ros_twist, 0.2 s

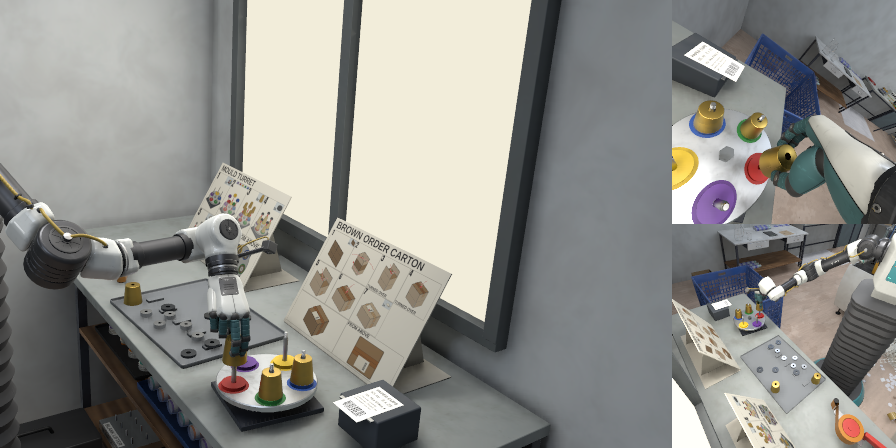R 290 -652 145, 0 1 -100, -57 -82 -1, 33, tips 14 23 124, 23 71 126, 5 71 125, -10 43 56, -22 42 51. Base. Camera -661 -1509 827, 79 53 -31, 57 -82 7

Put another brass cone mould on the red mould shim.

twist: {linear: {x: -0.001, y: 0.001, z: -0.112}, angular: {x: 0.00, y: 0.00, z: 0.00}}
gripper: {position: 0.019}
thumb: {thumb_x: 0.000, thumb_y: 0.000, thumb_z: 0.000}
index: {index_x: 0.000, index_y: 0.000, index_z: 0.000}
middle: {middle_x: 0.000, middle_y: 0.000, middle_z: 0.000}
ring: {ring_x: 0.000, ring_y: 0.000, ring_z: 0.000}
little: {little_x: 0.000, little_y: 0.000, little_z: 0.000}
cmd_vel: {linear: {x: 0.000, y: 0.000}, angular: {z: 0.00}}
